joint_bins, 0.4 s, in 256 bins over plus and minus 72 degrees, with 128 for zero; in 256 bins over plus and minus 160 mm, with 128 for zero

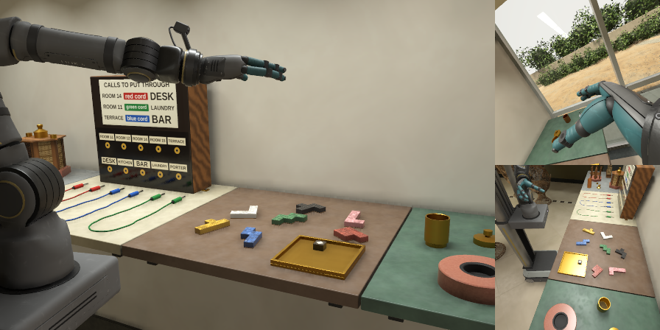R joints 81 -30 14 130 73 0 12, 264 -378 1284, 81 -51 -28, -52 -85 7, 81, tips 13 -10 103, 20 89 104, 6 90 105. Torso joints 576. Base. Camera -571 -601 1302, 93 28 -21, 29 -96 -3

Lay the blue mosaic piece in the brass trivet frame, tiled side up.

96 162 122 102 55 158 180 255 128 128 128 128 128 128 128 128 128 128 128 128 128
